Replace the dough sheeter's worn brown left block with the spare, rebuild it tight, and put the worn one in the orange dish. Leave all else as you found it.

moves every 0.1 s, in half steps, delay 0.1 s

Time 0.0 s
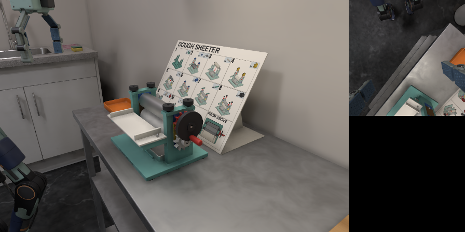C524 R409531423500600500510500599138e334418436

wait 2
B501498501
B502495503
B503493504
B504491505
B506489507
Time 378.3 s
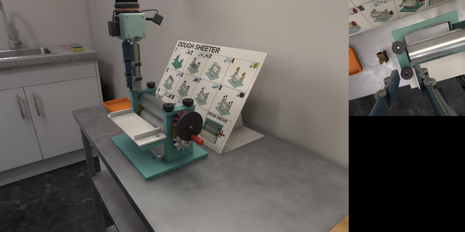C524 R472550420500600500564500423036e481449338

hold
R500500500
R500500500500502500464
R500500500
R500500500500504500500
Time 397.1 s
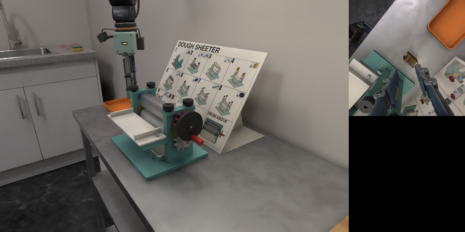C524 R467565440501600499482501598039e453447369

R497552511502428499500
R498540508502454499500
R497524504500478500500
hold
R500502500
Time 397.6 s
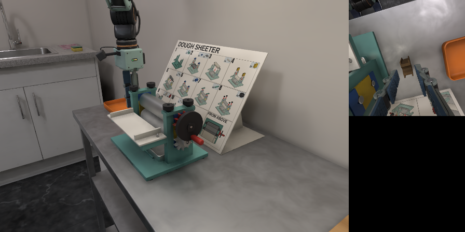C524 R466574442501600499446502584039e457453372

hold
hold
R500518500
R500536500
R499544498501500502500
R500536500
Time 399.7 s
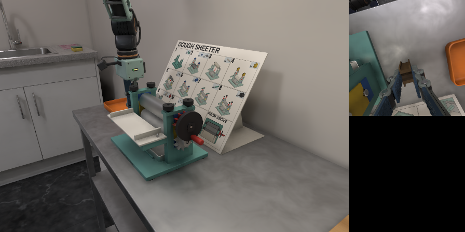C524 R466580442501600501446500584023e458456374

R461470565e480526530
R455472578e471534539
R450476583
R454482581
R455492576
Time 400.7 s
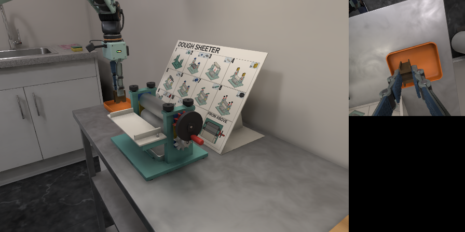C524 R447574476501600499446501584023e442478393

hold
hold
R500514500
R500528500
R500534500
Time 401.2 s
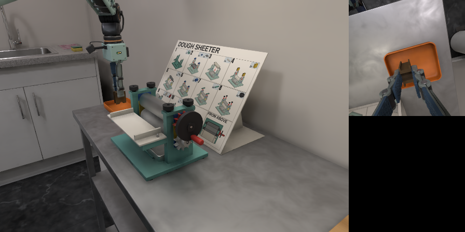C524 R447575476501600500446500584023e442478393

R500530500
R500526500
R500522500
R500512500
hold
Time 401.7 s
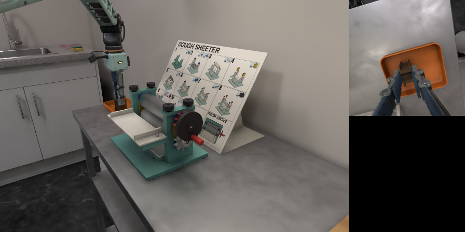C524 R447582476501600500446500584023e443482394

hold
R500506500498500501540
R500506500498500501540
R500502500498500501540
R499498498500500500534
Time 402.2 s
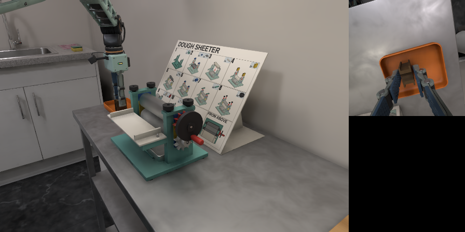C524 R447583476501600500446501584037e443483394

hold
hold
hold
hold
R500488500
R500470500
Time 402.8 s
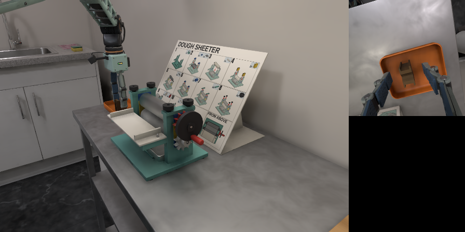C524 R447583476501600500446501584070e443483394

R500454500
R500448500
R499448494
R497454479
R494450464
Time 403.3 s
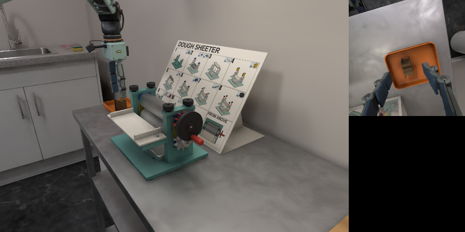C524 R447572476501600500446500584071e442476392

R492438454e514428460
R494438453
R496452464
R497472479
R500490491
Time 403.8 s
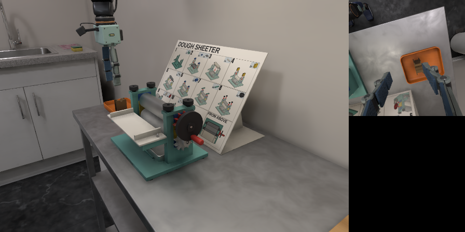C524 R445556465501600501446500584071e445457381

hold
hold
R498500501
hold
hold
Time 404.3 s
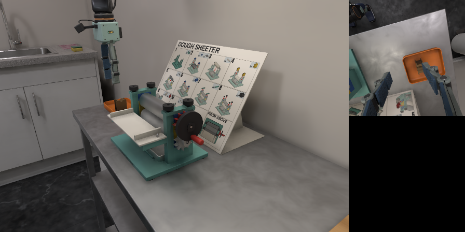C524 R445556464501600500446501584071e445457381

hold
hold
hold
hold
hold
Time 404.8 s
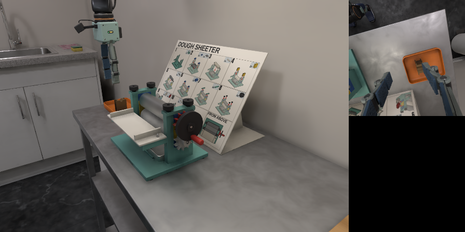C524 R445556464501600500446501584071e445457381

hold
hold
hold
hold
hold
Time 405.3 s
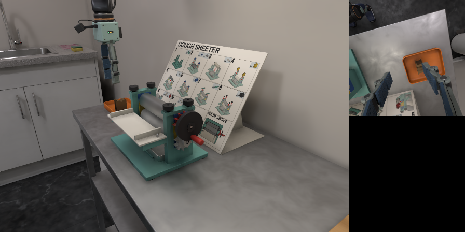C524 R445556464501600500446501584071e445457381

done
